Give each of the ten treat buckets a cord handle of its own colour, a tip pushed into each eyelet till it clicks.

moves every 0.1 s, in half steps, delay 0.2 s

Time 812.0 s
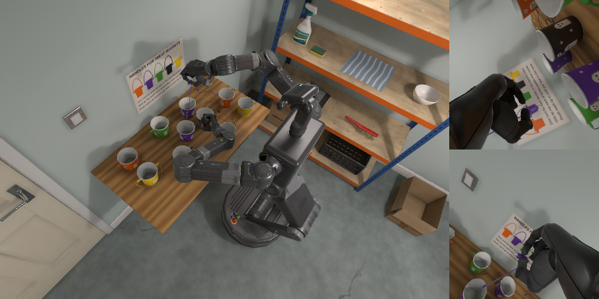C559 R477707460472595514415469543000t519535607i520555608m506546562r490543556l478541551e565702491 L486784463405519525474500403002t518465606i519441608m506456574r490460566l478461560e476747372

hold
hold
hold
hold
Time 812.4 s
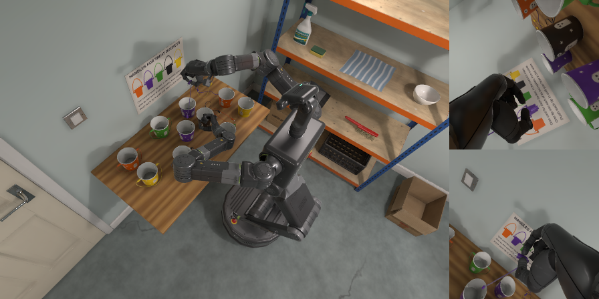C559 R477707460472595514415469543000t519535607i520555608m506546562r490543556l478541551e565702491 L486784463405519525474500403002t518465606i519441608m506456574r490460566l478461560e476747372

Ri500493496
hold
hold
hold
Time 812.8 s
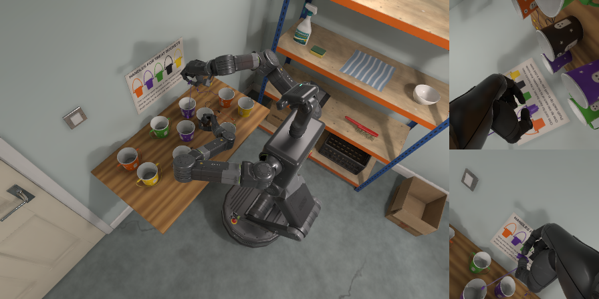C559 R477707460472595514415469543001t519535607i519555608m506546562r490543556l478541551e565702491 L486784463405519525474500403002t518465606i519441608m506456574r490460566l478461560e476747372

hold
hold
hold
hold
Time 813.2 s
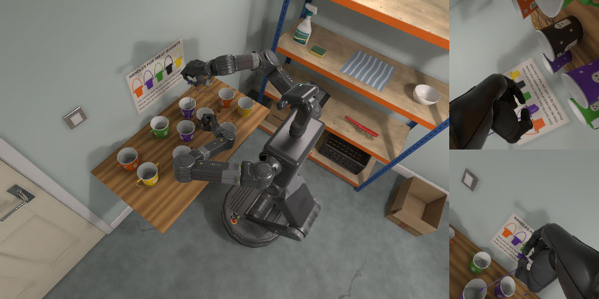C559 R477707460472595514415469543001t519535607i519555608m506546562r490543556l478541551e565702491 L486784463405519525474500403002t518465606i519441608m506456574r490460566l478461560e476747372

hold
hold
hold
hold
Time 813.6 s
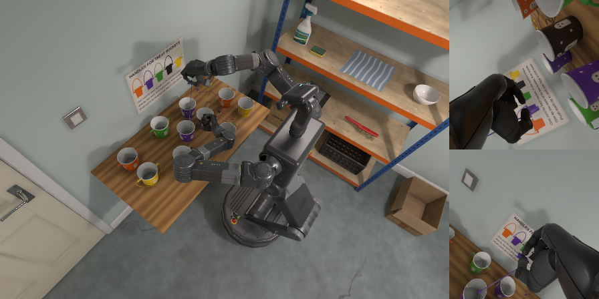C559 R477707460472595514415469543001t519535607i519555608m506546562r490543556l478541551e565702491 L486784463405519525474500403002t518465606i519441608m506456574r490460566l478461560e476747372

hold
hold
hold
hold
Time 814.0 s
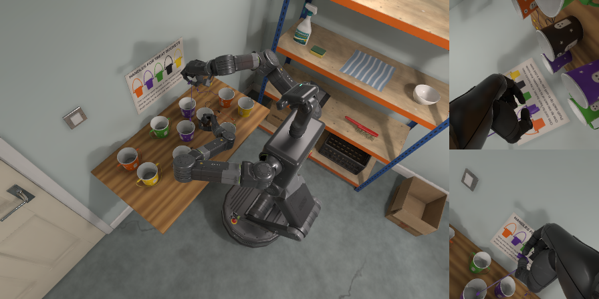C559 R477707460472595514415469543001t519535607i519555608m506546562r490543556l478541551e565702491 L486784463405519525474500403002t518465606i519441608m506456574r490460566l478461560e476747372

hold
hold
hold
hold
